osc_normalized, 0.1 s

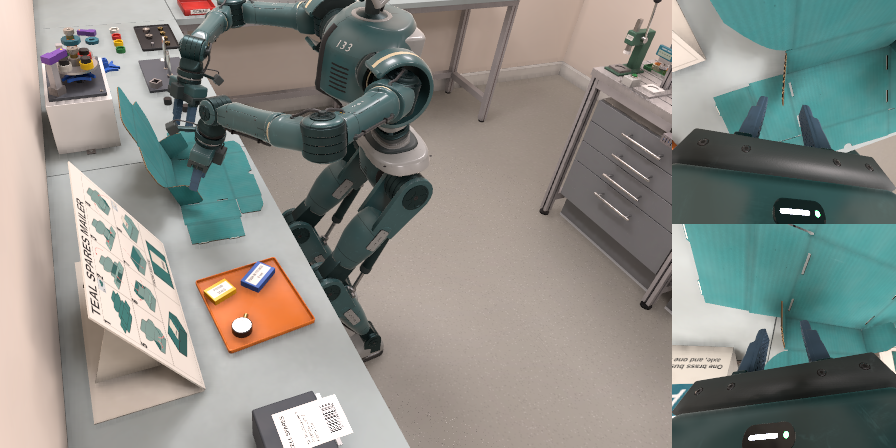R 500 -136 99, 25 17 -95, -46 89 4, 45. L 504 129 98, 24 -16 -96, -48 -88 3, 45. Base. Camera 641 1271 915, -32 -70 -64, -93 35 8

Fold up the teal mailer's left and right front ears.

[-0.046, -0.021, 0.008, -0.064, -0.017, 0.248, 0.18, -0.043, 0.018, 0.009, 0.061, -0.015, -0.256, 0.18, 0.000, 0.000, 0.000]
